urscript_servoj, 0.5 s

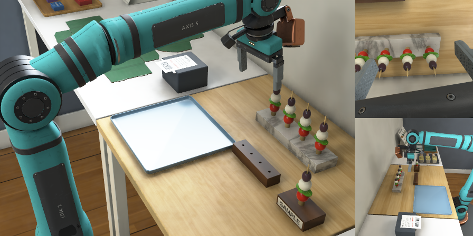R joints -2 -10 94 2 87 -9, 578 24 212, 15 3 -99, -19 98 1, 110. Camera -93 -864 834, 37 74 -57, 90 -44 0
servoj([-0.0343, -0.1755, 1.6438, 0.0297, 1.5177, -0.1577])
rq_move(0)

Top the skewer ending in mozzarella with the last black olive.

servoj([0.0641, -0.3390, 1.7680, 0.0148, 1.5374, -0.0641])
